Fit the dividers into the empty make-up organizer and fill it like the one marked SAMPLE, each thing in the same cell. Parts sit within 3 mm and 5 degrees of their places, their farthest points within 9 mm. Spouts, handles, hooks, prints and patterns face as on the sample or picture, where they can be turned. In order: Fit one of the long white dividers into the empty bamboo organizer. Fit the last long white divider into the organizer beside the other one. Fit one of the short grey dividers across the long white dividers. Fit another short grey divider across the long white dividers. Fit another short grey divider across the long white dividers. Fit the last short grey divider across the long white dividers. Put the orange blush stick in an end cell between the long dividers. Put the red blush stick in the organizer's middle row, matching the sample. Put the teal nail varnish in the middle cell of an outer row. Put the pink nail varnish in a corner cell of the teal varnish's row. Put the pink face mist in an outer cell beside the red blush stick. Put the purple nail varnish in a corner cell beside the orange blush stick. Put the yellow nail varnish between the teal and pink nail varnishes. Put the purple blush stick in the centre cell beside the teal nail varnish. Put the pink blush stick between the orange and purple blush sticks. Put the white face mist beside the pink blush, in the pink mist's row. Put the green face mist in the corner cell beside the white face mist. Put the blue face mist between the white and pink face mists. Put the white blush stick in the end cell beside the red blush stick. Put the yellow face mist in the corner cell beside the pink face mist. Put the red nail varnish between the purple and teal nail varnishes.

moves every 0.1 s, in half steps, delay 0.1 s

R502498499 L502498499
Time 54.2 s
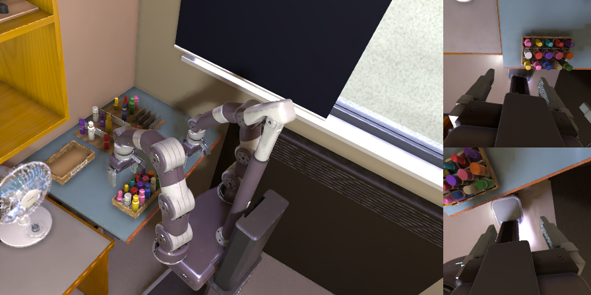C543 R532801528500600499563501578094e573696498 L467791483501600499563500578094e506700438

R502494499 L502494499
R502484499e500484500 L502484499e500484500
R502468499e498468501 L502468499e500468500
R501454497e500456500 L502454499e500456500
R501446497e505456497 L501446497e502454496
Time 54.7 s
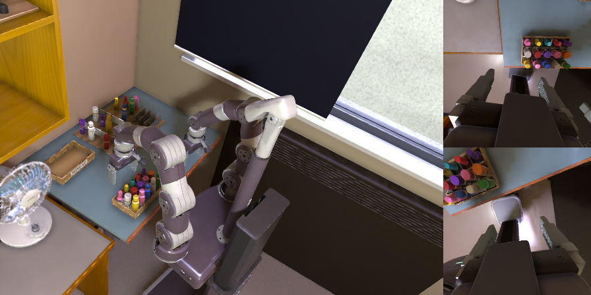C543 R532797528500600499563501578094e574693498 L467786483501600499563500578094e506696438

R502446499e505456497 L501446497e502454496
R502454499e500456500 L502454499e500458500
R502458499e498458501 L502456499e500458500
R500458500e500458500 L500456500e500458500
R500456500e500458500 L502458499e500458500
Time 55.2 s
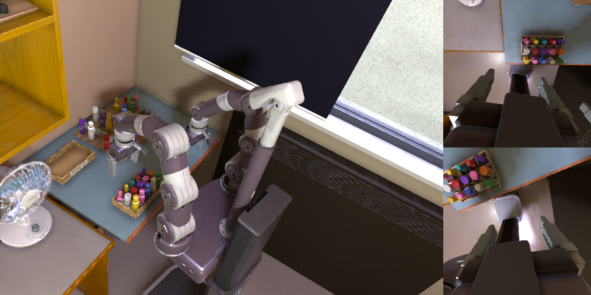C543 R532784528500600499563501578094e575681498 L467773483501600499563500578094e507684437

R501458497e498458501 L502460499e500458500
R501460497e498458501 L502460499e498458501
R502468499e493460504 L501466497e498460504
R502482499e492472505 L501480497e498472504
hold
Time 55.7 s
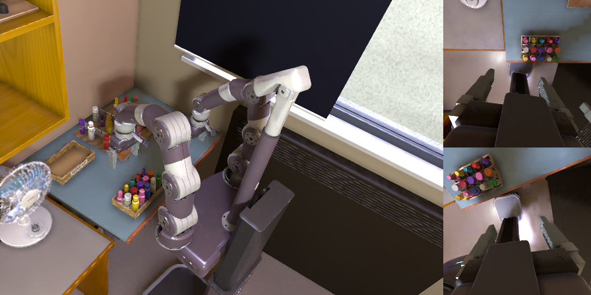C543 R532774528500600499563501578094e574670498 L467763483501600499563500578094e506673437

hold
hold
R502496499
R502496499500500500495 L502498499
R504500507500502500500 L501500490500498500500
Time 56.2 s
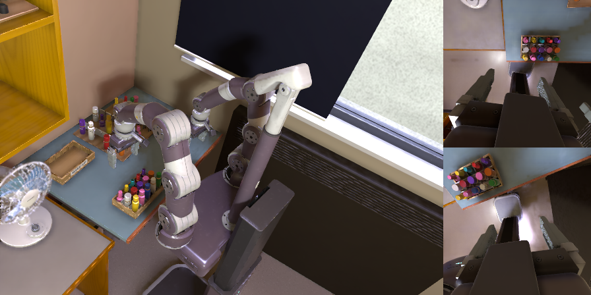C543 R532774528500600499563501578092e573669498 L467763483501600499563500578094e506672438

R507506519500506500489 L499502477500494500500
R514514534500512500500 L497504454500486500500
R519520549502518499485 L496508429500480500500
R523526563502522499500 L494510409501474502500
R526532576503524501484 L494512393499470503500
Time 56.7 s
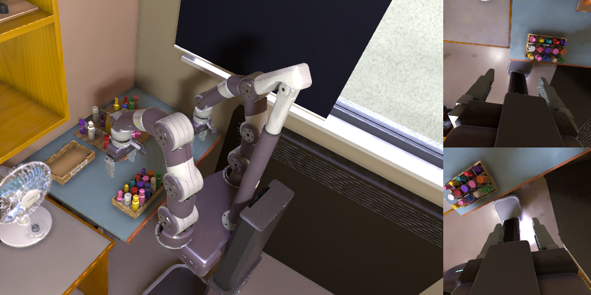C543 R535778537500600499571501571063e571670503 L466765472501600500553500585094e508671433

R532536584503528501500 L493514381498466501500
R533536590503530501486 L494514378498466501500
R534538592502530499500 L492514379498466501500e520492471
R532536588503530498489 L493514381497466499500e513494480
R527532580503526498500 L493514388497468499500e506498484
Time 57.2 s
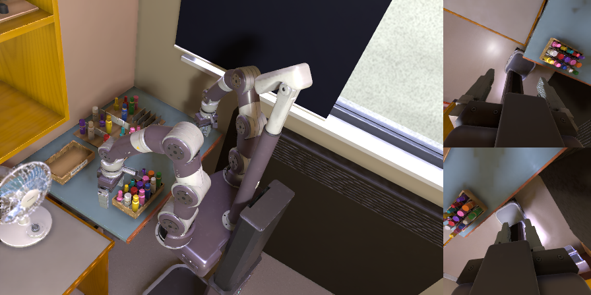C543 R543788559500600498586501550022e565675520 L464769442500600501526499597094e515669422

R524528568504522500496 L495514402496472500500e502502489
R520520554503518501500 L495508425497478502500e499500491
R515514538503514501500 L497504447497486502500e497500495
R508508521 L499502468498492501500e498500497
R504502507502502499500 Le499502498
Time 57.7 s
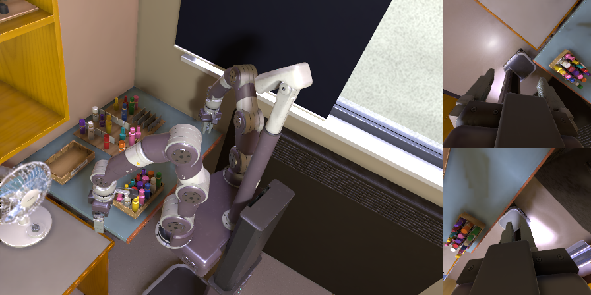C543 R548794574499600500594501535018e565682533 L463772422500600501505499600094e516668419

hold
hold
hold
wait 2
R501496497 L501498497
hold
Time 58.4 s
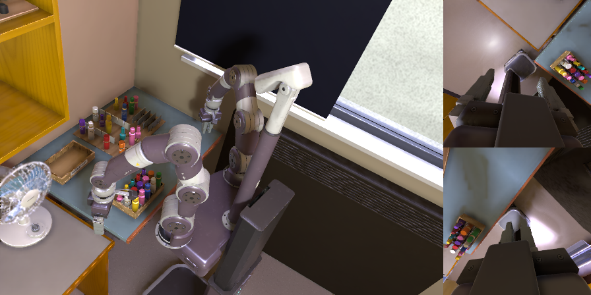C543 R548794575500600500594500535018e565682534 L463772422500600500505500600094e515669419

hold
hold
B501499503
B504497511
B508494523
B512490534
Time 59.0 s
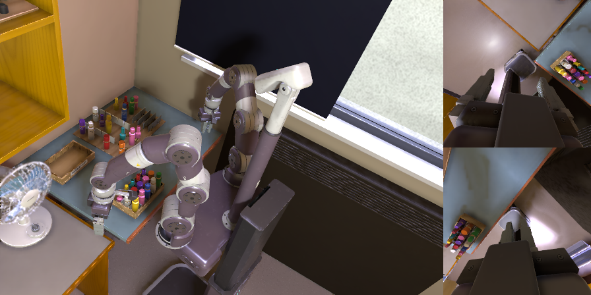C543 R546794575500600500593500536018e564682534 L463772420500600501504499600094e516669419

B515487545
B519485554
L501498502 B522483563
R500500500 B525481570
B526480574
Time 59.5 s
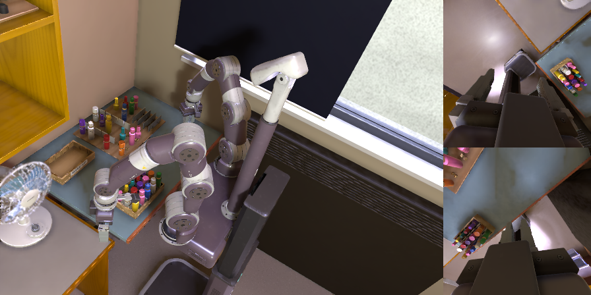C543 R521794581500600500586500552018e545682544 L467771414499600501486499599094e518669422

B528479578
B528479580
B528479580
B528479579
B527480575
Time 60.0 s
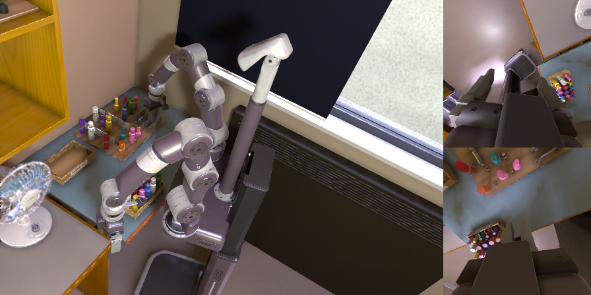C543 R479794581500600500568500574018e513682552 L474771406499600500459499591094e521669428

B525481571
B522483564
B519485554
B516488546
B512490535
